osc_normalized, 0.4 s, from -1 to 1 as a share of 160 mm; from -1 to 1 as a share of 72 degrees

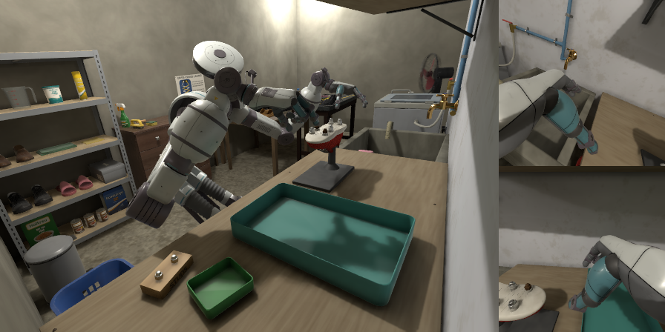R 590 -446 280, 50 34 -80, 81 -51 29, 58, tips 22 2 153, 21 106 155, 8 54 93. L 797 208 221, 19 -71 -68, -97 -23 -3, 119, tips 21 13 152, 30 -130 154, 6 -130 154. Camera 648 -1241 467, -27 89 -37, 96 25 -8

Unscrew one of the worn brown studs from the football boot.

[0.105, 0.202, 0.014, -0.073, 0.104, -0.002, 0.44, 0.000, 0.084, 0.000, 0.006, -0.086, 0.000, 0.000, 0.000, 0.000, 0.000, -0.001, 0.000, 0.000, 0.000, 0.000, -1.00, 0.000, 0.000, 0.000, 0.000, 0.000, 0.000, 0.000, 0.000, 0.000]
